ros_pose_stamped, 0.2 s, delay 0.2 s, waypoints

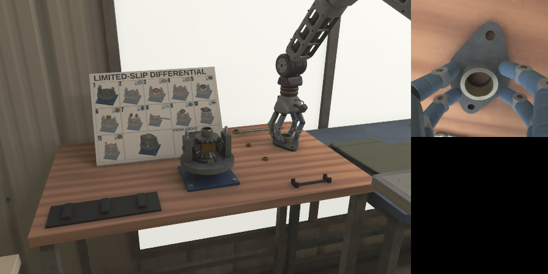R 831 159 31, 0 0 -100, -22 98 0, 47, tips 18 -32 147, 18 31 146, -18 32 146, -18 -32 146. Base. Camera -239 705 496, 90 -21 -37, -24 -97 -2
pose: {position: {x: 0.8306, y: 0.1586, z: 0.0308}, orientation: {x: -0.111, y: 0.994, z: 0.000, w: 0.002}}
gripper: {position: 0.0471}
thumb: {thumb_x: 0.0184, thumb_y: -0.0317, thumb_z: 0.1467}
index: {index_x: 0.0184, index_y: 0.0315, index_z: 0.1463}
middle: {middle_x: -0.0184, middle_y: 0.0323, middle_z: 0.1463}
ring: {ring_x: -0.0184, ring_y: -0.0319, ring_z: 0.1463}
base: {forward: 0.0000, left: 0.0000, turn_left: 0.000}

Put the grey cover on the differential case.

pose: {position: {x: 0.8305, y: 0.1586, z: 0.0310}, orientation: {x: -0.111, y: 0.994, z: 0.000, w: 0.001}}
gripper: {position: 0.0350}
thumb: {thumb_x: 0.0184, thumb_y: -0.0237, thumb_z: 0.1467}
index: {index_x: 0.0184, index_y: 0.0258, index_z: 0.1463}
middle: {middle_x: -0.0184, middle_y: 0.0266, middle_z: 0.1463}
ring: {ring_x: -0.0184, ring_y: -0.0258, ring_z: 0.1463}
base: {forward: -0.0001, left: 0.0005, turn_left: 0.000}
